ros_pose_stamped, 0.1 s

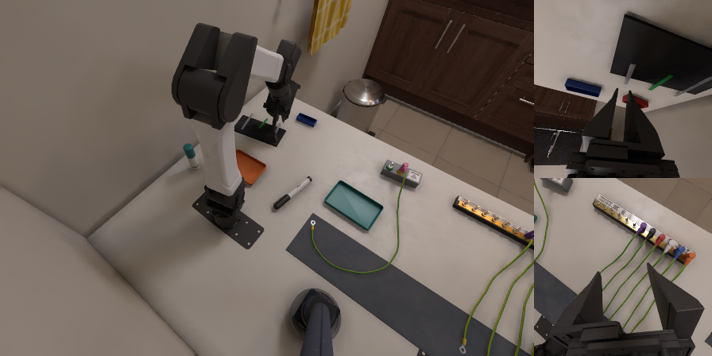R 352 -345 120, 38 39 -84, 70 -71 -1, 75. L 404 380 34, 47 15 -87, -30 95 0, 17. Camera -105 43 632, 43 33 -84, 61 -79 0
right_pose: {position: {x: 0.3525, y: -0.3454, z: 0.1202}, orientation: {x: -0.887, y: -0.363, z: -0.262, w: 0.113}}
right_gripper: {position: 0.0750}
left_pose: {position: {x: 0.4044, y: 0.3799, z: 0.0343}, orientation: {x: -0.145, y: 0.956, z: 0.038, w: 0.252}}
left_gripper: {position: 0.0168}

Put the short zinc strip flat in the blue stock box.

left_pose: {position: {x: 0.4038, y: 0.3819, z: 0.0226}, orientation: {x: -0.143, y: 0.957, z: 0.038, w: 0.249}}
